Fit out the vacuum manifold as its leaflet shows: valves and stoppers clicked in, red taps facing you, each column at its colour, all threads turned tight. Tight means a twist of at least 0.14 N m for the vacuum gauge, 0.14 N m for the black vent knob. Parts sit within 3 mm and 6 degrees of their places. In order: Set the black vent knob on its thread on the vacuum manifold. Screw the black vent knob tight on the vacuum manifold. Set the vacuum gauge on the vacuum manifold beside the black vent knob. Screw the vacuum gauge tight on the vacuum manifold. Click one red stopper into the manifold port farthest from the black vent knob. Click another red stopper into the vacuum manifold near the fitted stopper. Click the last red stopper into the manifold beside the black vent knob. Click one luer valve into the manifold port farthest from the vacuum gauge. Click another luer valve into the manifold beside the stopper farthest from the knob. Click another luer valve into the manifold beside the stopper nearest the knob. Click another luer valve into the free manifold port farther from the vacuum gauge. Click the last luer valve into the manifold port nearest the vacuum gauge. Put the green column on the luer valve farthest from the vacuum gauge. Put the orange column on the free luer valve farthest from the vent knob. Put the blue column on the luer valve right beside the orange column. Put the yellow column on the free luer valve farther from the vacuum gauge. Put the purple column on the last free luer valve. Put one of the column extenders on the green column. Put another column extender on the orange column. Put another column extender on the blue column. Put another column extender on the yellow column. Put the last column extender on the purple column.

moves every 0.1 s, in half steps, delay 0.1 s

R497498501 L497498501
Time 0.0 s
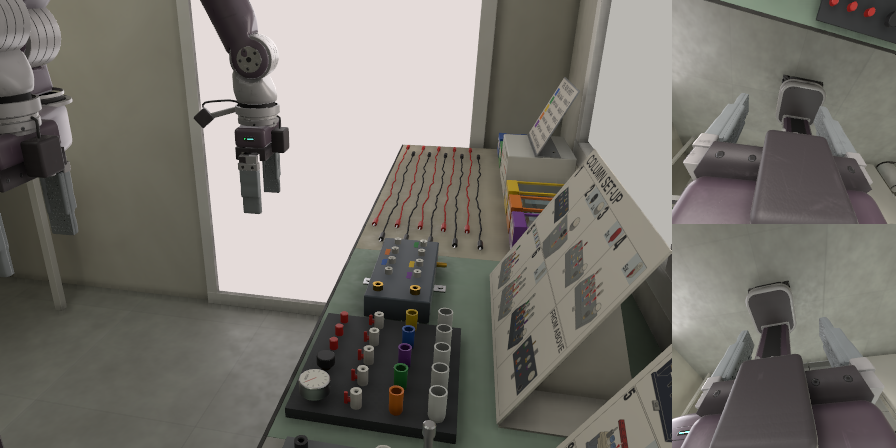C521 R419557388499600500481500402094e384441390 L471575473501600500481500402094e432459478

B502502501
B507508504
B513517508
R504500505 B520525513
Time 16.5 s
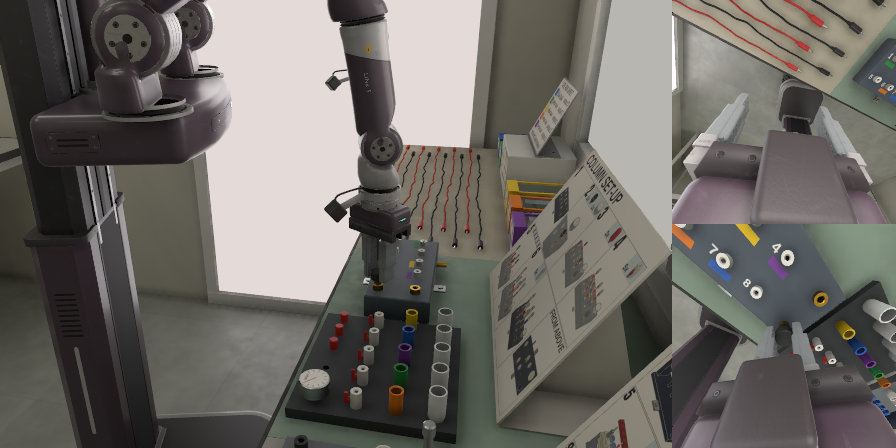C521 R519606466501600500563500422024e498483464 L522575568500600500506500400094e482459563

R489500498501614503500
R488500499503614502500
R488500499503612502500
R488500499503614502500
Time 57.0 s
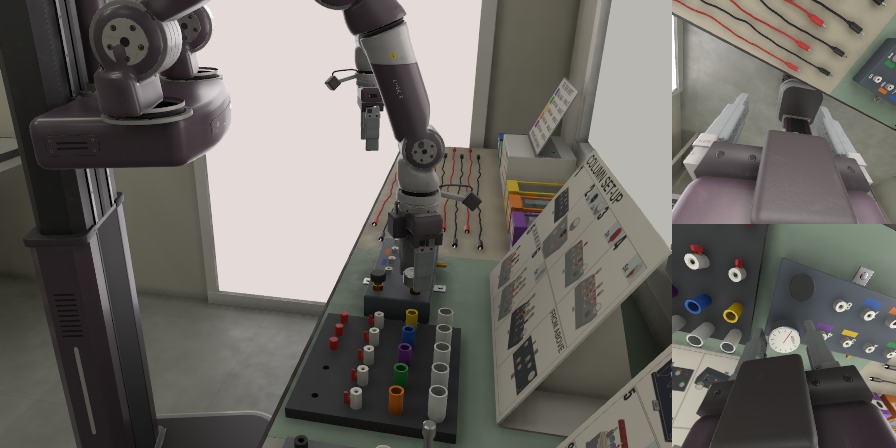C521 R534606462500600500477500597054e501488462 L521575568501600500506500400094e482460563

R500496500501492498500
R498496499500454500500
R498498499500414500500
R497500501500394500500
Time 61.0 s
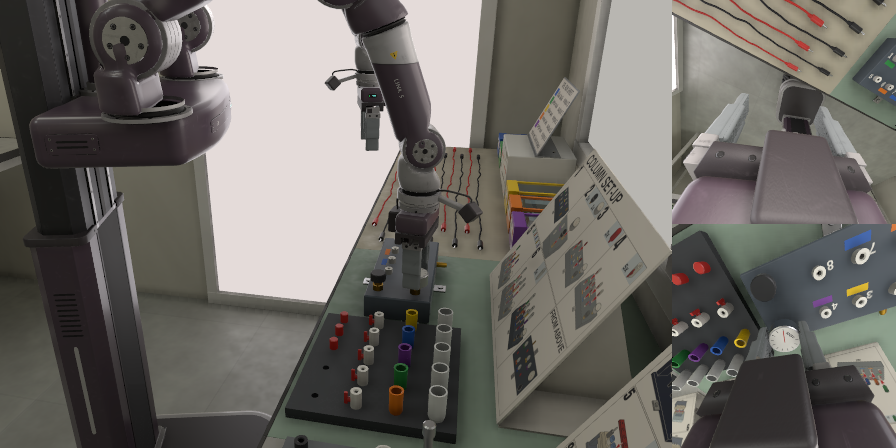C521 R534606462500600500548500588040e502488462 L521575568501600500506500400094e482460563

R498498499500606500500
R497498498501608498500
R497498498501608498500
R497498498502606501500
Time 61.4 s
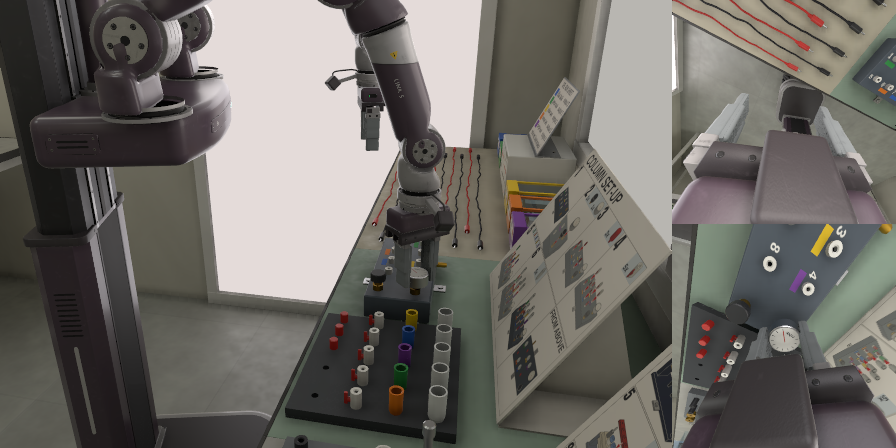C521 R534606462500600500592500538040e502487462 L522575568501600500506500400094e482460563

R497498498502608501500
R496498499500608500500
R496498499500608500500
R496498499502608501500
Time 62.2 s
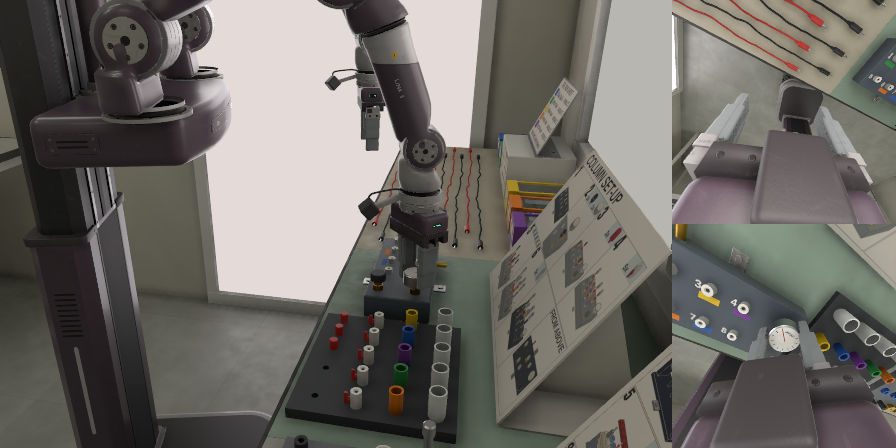C521 R534606462500600500530500405040e502488462 L521575568501600500506500400094e482460563

R496498499503606499500
R496498499501606498500
R496498499502608501500
R496498499502608501500
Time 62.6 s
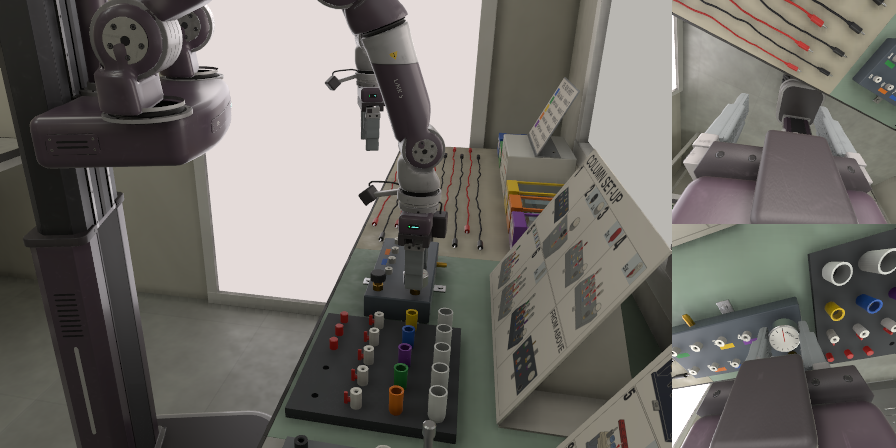C521 R534606462500600500463500407040e502487462 L521575568501600500506500400094e482460563

R496498499502608501500
R496498499503606499500
R496498499501606498500
R496498499501606498500
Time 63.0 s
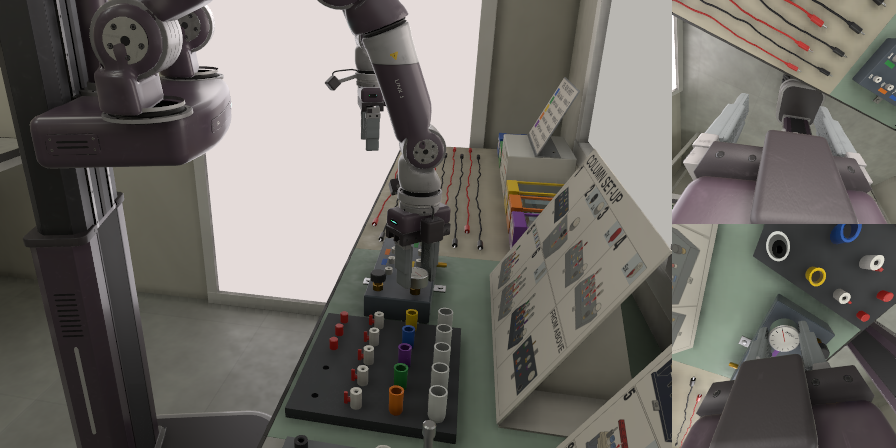C521 R534606462500600500408500460040e502488462 L522575568501600500506500400094e482460563

R496498499501608498500
R496498499503608499500
R496498499503608499500
R496498499500606500500
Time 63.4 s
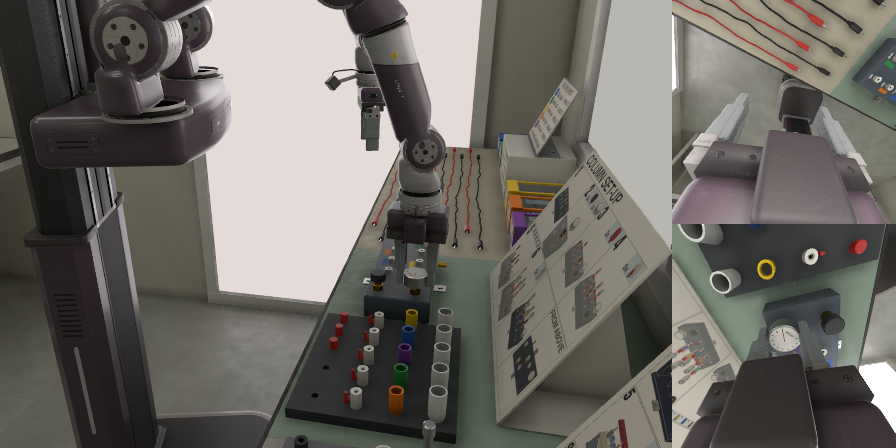C521 R534606462500600500411500545040e502488461 L521575568501600500506500400094e482460563

R496498499500608500500
R496498499500602500500
R497498501500566500500
R497498501
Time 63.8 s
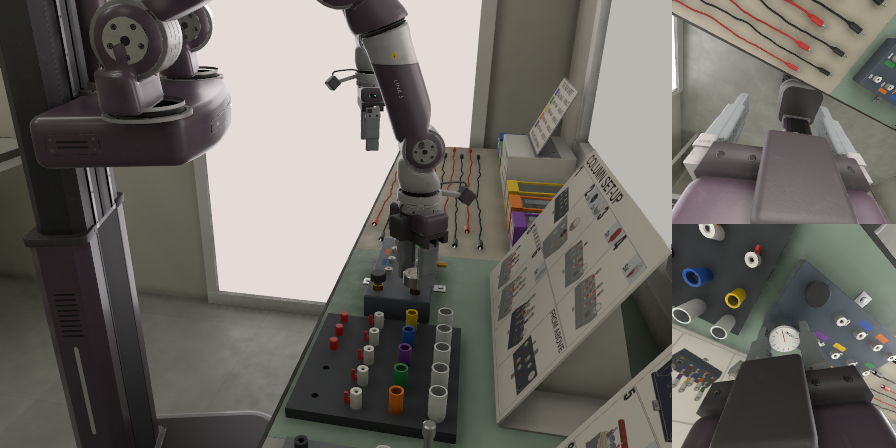C521 R534606462500600500453500588041e502488461 L521575568501600500506500400094e482460563

hold
hold
R497498501500522500500
R497498501500538500500
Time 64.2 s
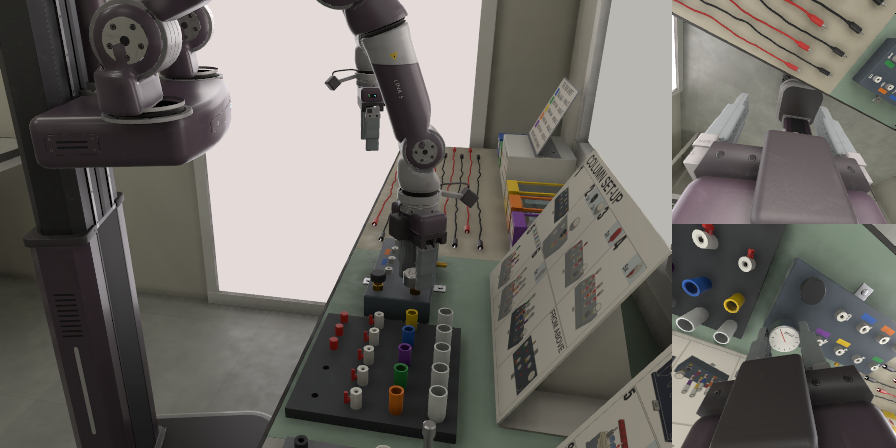C521 R534606462500600500458500591041e502488462 L521575568501600500506500400094e482460563

R497498501500532500500
hold
hold
hold
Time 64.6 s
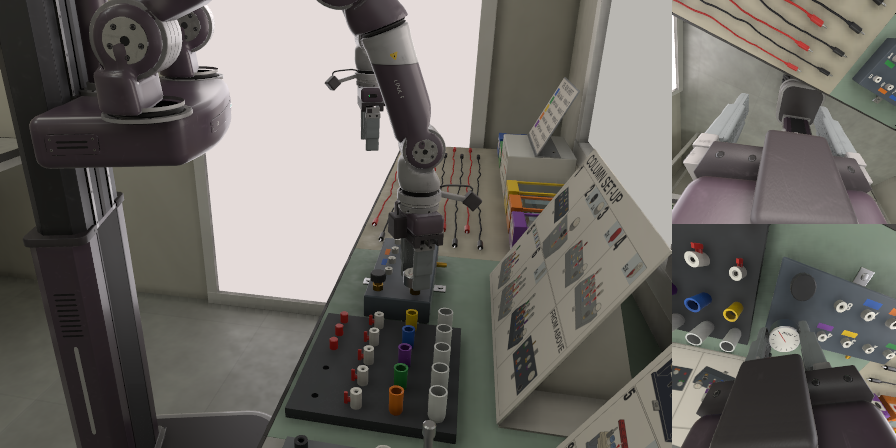C521 R534606462500600500474500596041e502488462 L521575568501600500506500400094e482460563

R497498501500502500517
hold
hold
hold
hold
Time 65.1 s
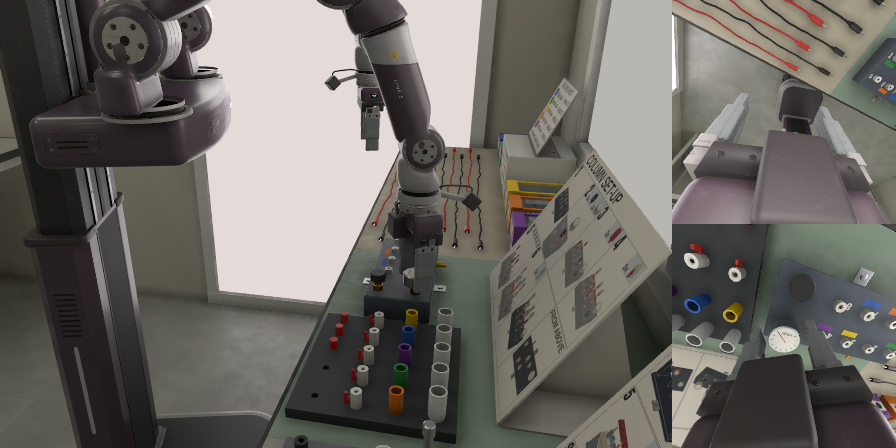C521 R534606462500600500474500597058e502488462 L521575568501600500506500400094e482460563

hold
R498474499
R497452498501492498500
R481452492501456498500
R461472486500414500471
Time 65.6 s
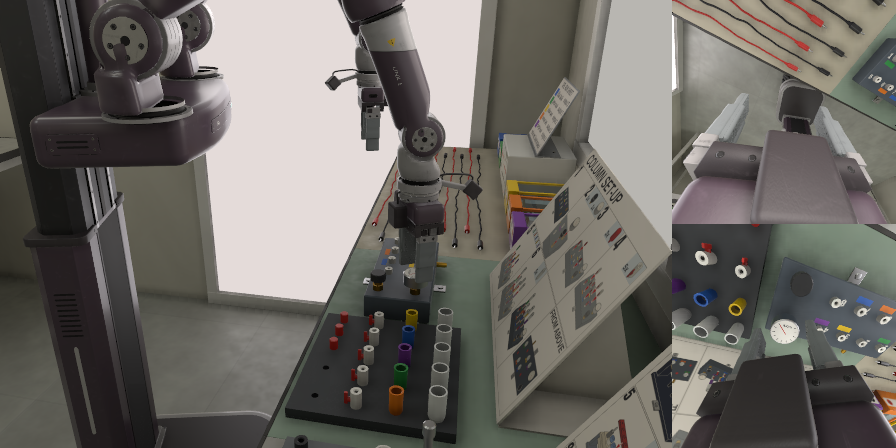C521 R532600461500600500462500593058e499481461 L521575568500600500506500400094e482460563

R452486482499392502500
R450492481499388502500
R447496481499390502500
R447500481500388500500
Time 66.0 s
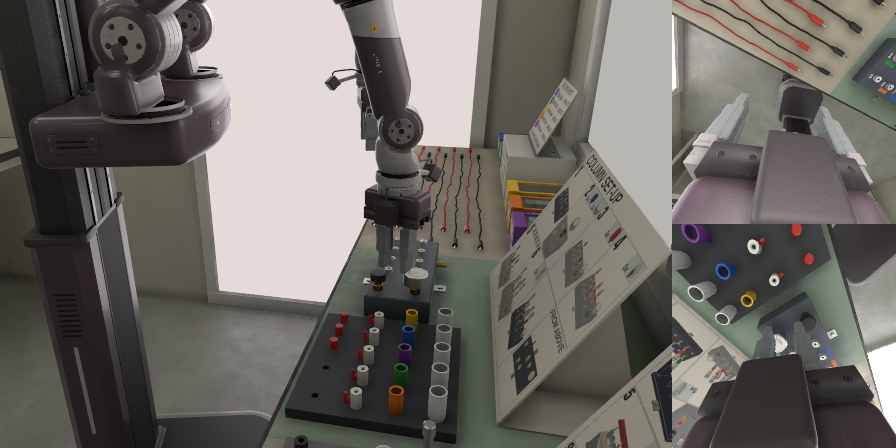C521 R522598457500600500408500538029e496476458 L521575568500600500506500400094e482460563

R450504481500388500500
R449510480500388500500
R450516481497388501500
R454520483498388499500
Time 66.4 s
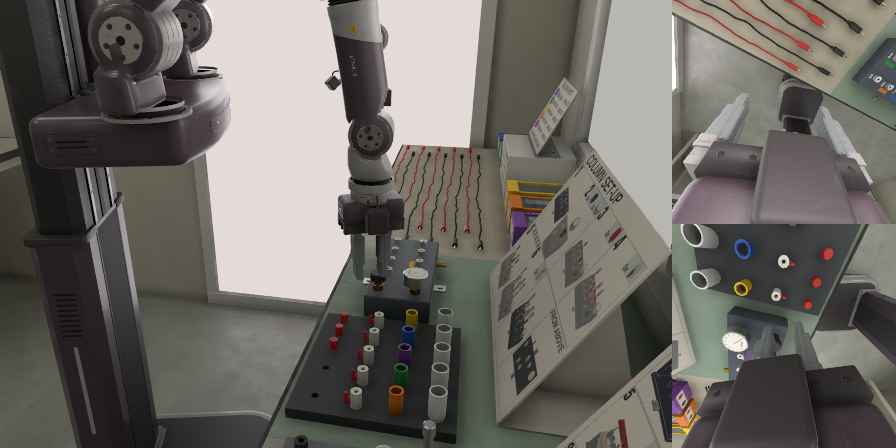C521 R512600453500600500408500460029e494476455 L521575568501600500506500400094e482460563

R457528485499388502500
R463532487499390502500e500528486 Le502502501
R472532491500406500500e490532490 Le503502502
R483524493500432500500e479528495 Le504500501
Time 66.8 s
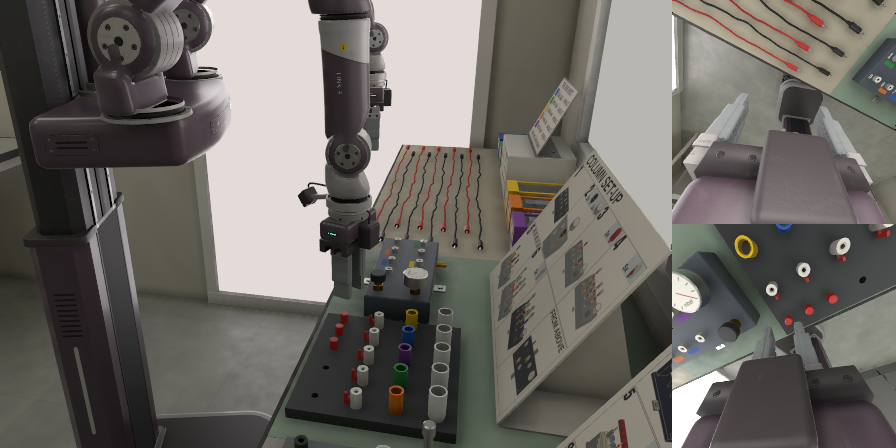C521 R504607451500600500462500408029e493481452 L521575568500600500506500400094e482460563

R492512497500462500500e482518498 Le504500501
R496502499
R497500501500498500500
hold
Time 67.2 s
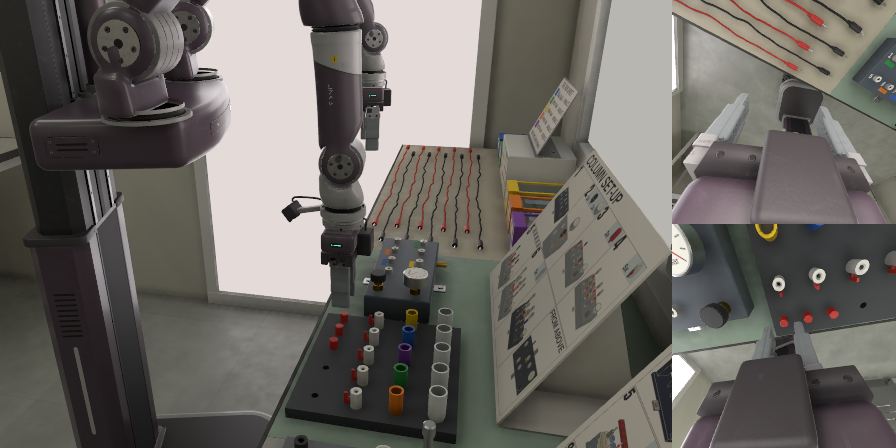C521 R503609450500600500478500402029e491483452 L521575568501600500506500400094e483459563

R500502500
R500524500
R498544499
R498544499
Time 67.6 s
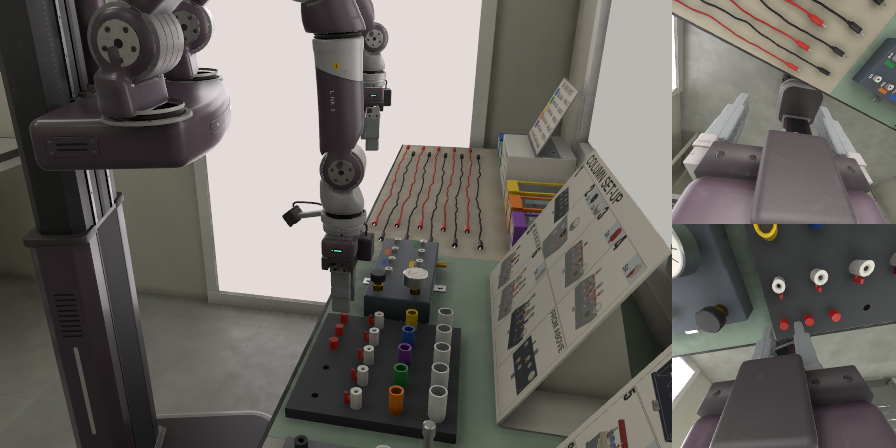C521 R504612450499600500478500402029e492485452 L521575568501600500506500400094e483459563

R498530499
R498514499
hold
hold
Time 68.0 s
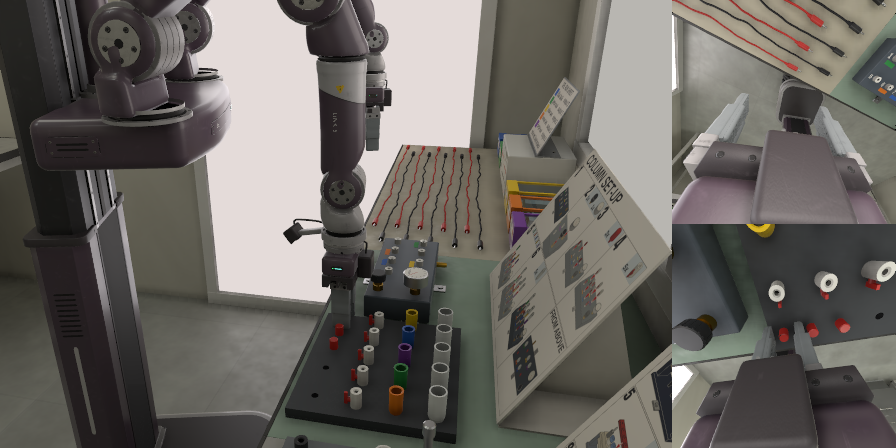C521 R504618450499600500478500402029e494492451 L521575568501600500506500400094e483459563

R497498501501500498471
Re483504503
R500498500500500500500
hold
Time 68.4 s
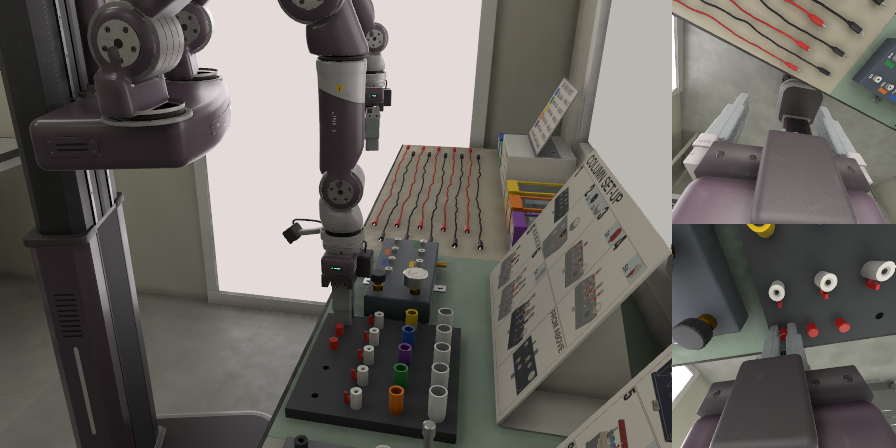C521 R504618450500600500478500402011e494492451 L521575568501600500506500400094e483459563

R497500501
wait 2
R498474499
R499448504e478454507
R511430527e469440528
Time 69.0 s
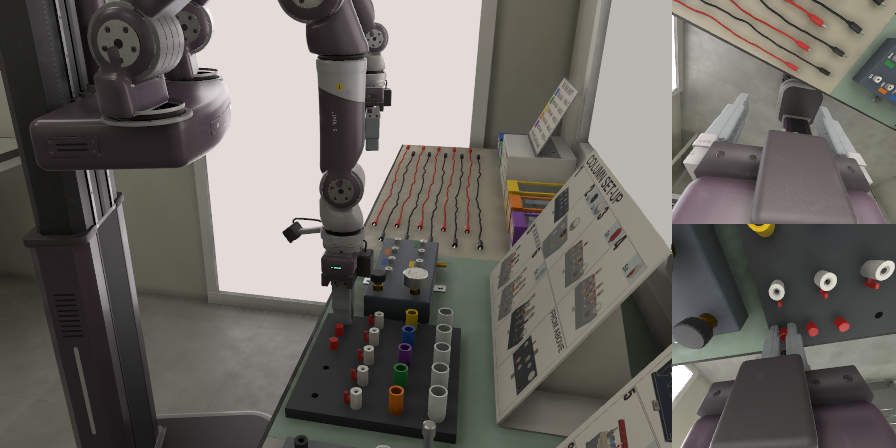C521 R504615450500600500478500403011e492487452 L522575568500600500506500400094e483459563

R522426553e479440546 Le500500500
R533436576
R539452589
R540470597
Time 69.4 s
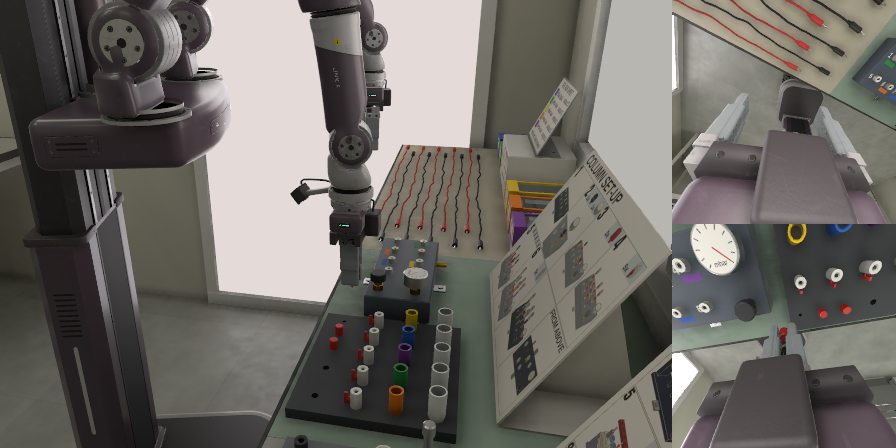C521 R509601461500600499478499403011e489477463 L521575568501600500506500400094e483460563

R542480598
R543488601503500499500
R543496601
R543502601
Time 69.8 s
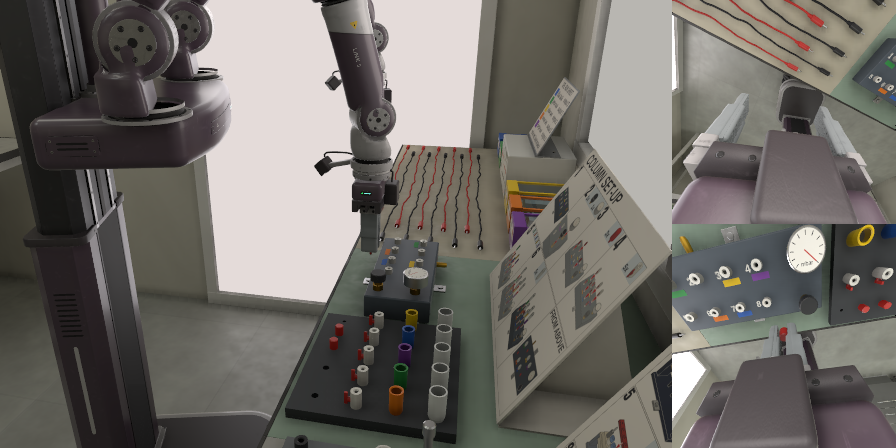C521 R517598479500600499478499403011e489477474 L521575568501600500506500400094e483459563

R543506601
R543512601
R540516597
R533518580
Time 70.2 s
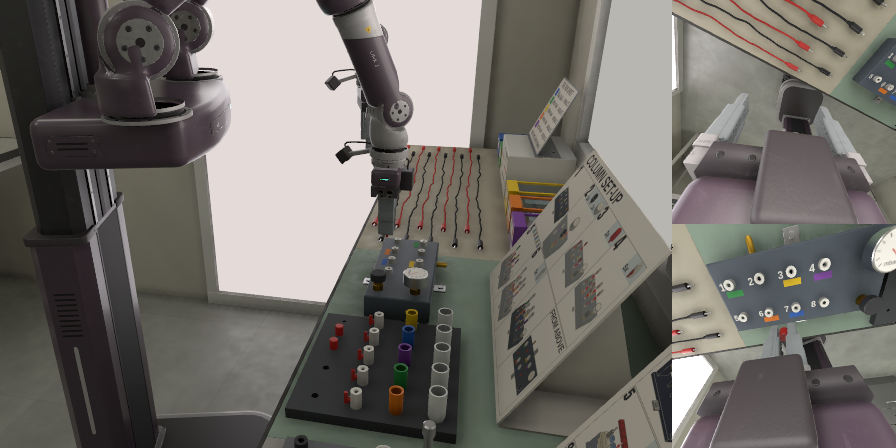C521 R526599500499600499478499403011e492484486 L521575568501600500506500400094e483459563

R525516560
R512510532
hold
hold
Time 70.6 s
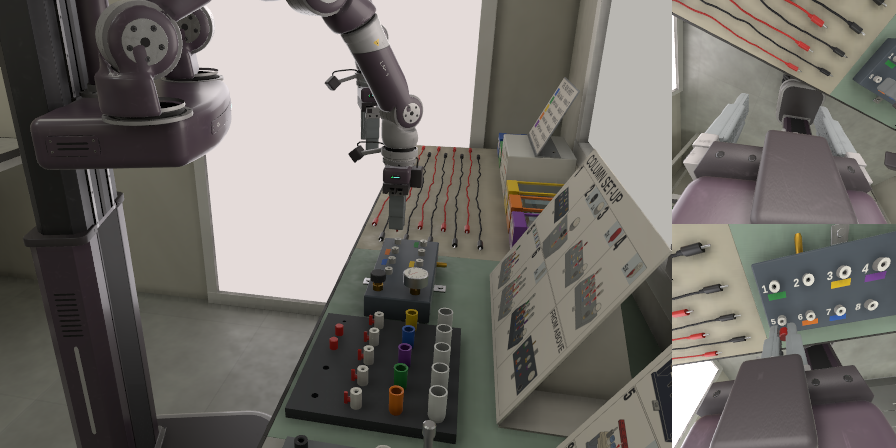C521 R531603513499600499478499403011e493491493 L521575568501600500506500400094e482459563

R498498499
R500500500
R501508498
R502518497
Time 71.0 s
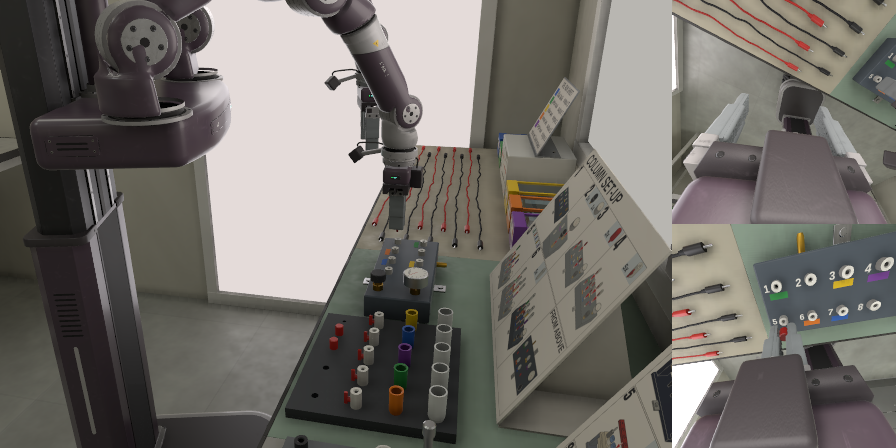C521 R531603513500600500478500403011e493492493 L521575568501600500506500400094e482459563

R499520497
R498518499
R498518499
R498522499
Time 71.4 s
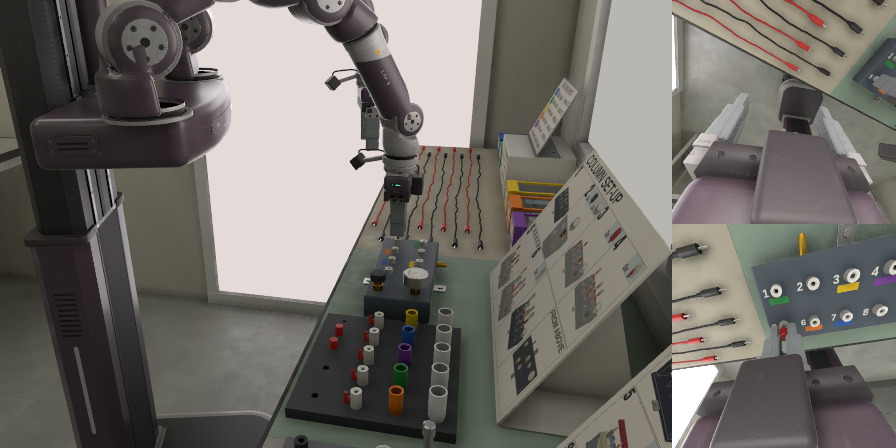C521 R532607513500600500478500403011e494496494 L521575568501600500506500400094e482459563

R498522499
R497528498
R497530498
R497526498
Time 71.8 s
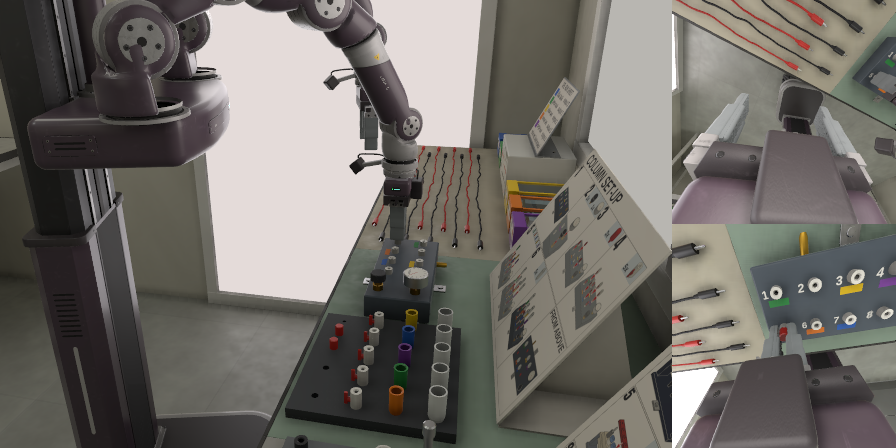C521 R532609513501600500478500403011e495497494 L521575568501600500506500400094e483459563

R497510498
R497496498
R497494498
R498492499
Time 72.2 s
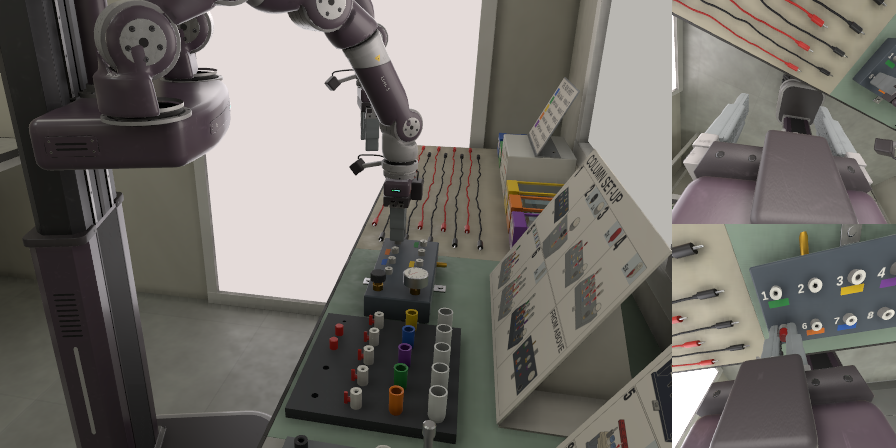C521 R532609513500600500478500403011e494497494 L522575568500600500506500400094e483460563

hold
hold
R498492499500500500518
hold
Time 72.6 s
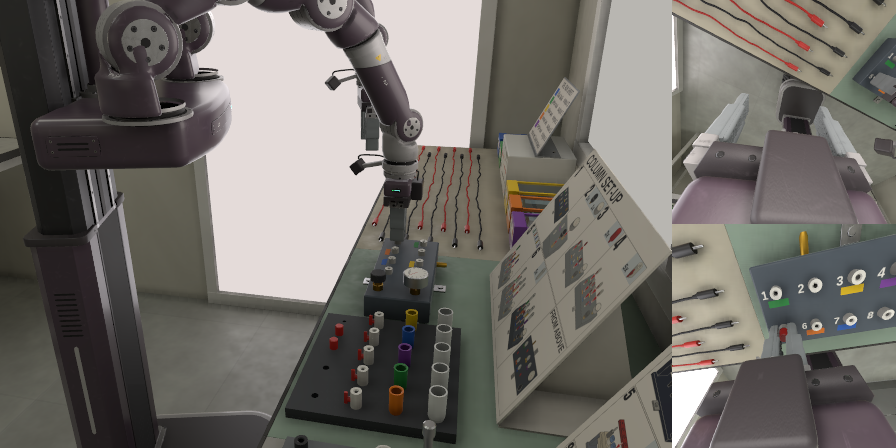C521 R532609513500600500478500403012e494496494 L521575568500600500506500400094e482459563

hold
R497500498
hold
hold
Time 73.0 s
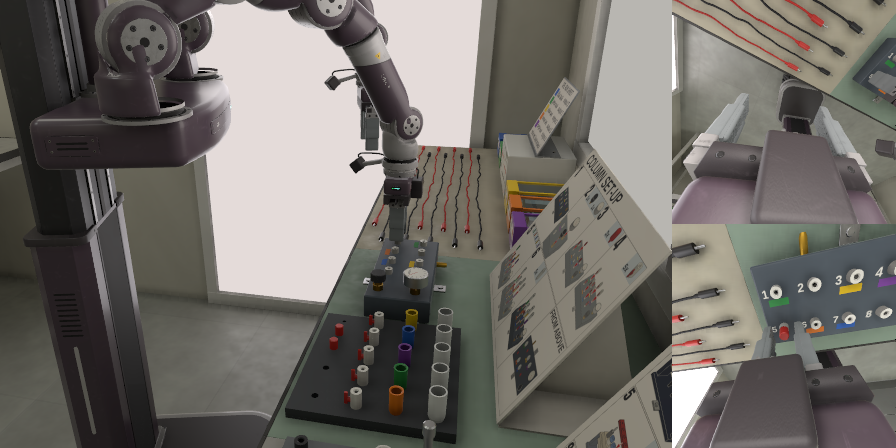C521 R532608513500600500478500403029e494496494 L521575568501600500506500400094e482459563

hold
R498474499
R496450492
R481448456
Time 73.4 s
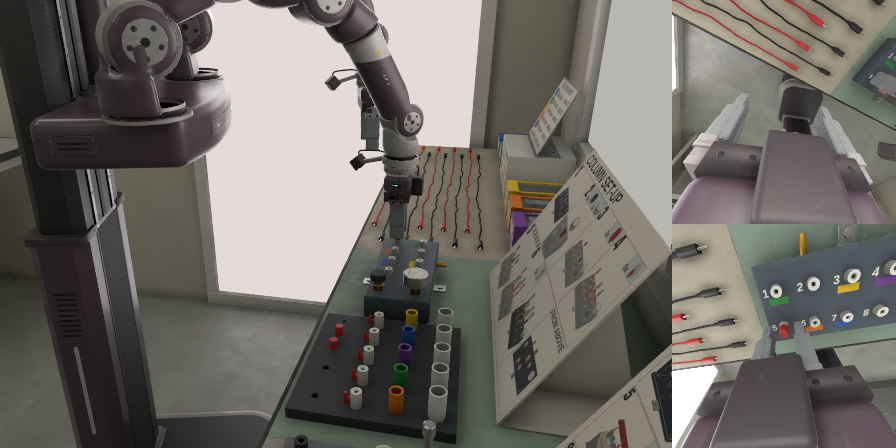C521 R532605513500600500478500403029e494495494 L522575568500600500506500400094e482459563

R462462417
R455476395
R453486391500500500500
R451494390
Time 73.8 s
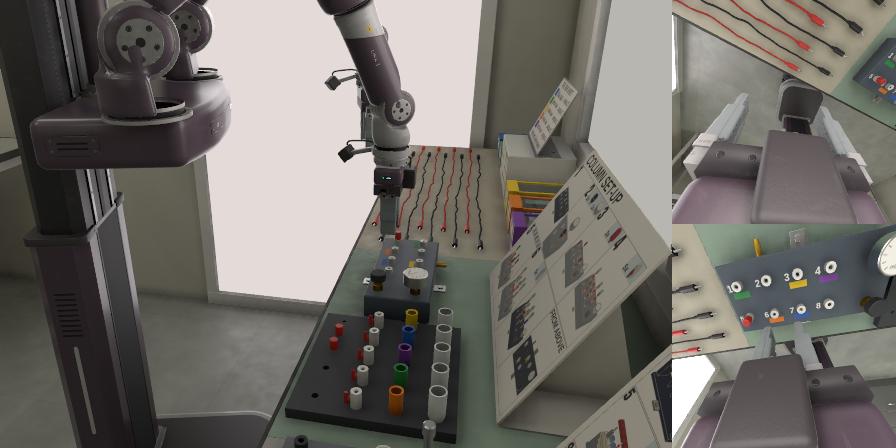C521 R525598496500600500478500403029e491483485 L521575568501600500506500400094e483459563

R451500390
R451504390
R451508390
R452512388
